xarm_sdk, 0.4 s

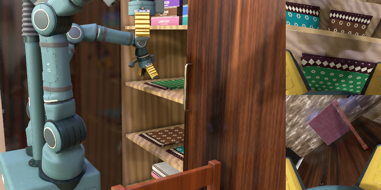R 199 -447 1413, 0 1 -100, 48 88 1, 87. L 633 234 1195, 30 0 -95, 0 100 0, 87. Camera -220 -1177 1441, 49 85 -20, 87 -50 0
right.set_servo_cartesian([199.0, -447.2, 1412.5, 179.5, 0.0, 151.3])
right.set_gripper_position(848)
left.set_servo_cartesian([632.6, 234.4, 1195.1, 180.0, 17.5, 179.8])
left.set_gripper_position(848)

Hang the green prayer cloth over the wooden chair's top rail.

right.set_servo_cartesian([182.1, -463.4, 1412.4, 180.0, 0.0, 148.8])
left.set_servo_cartesian([705.5, 271.6, 1174.9, 180.1, 18.0, 179.8])
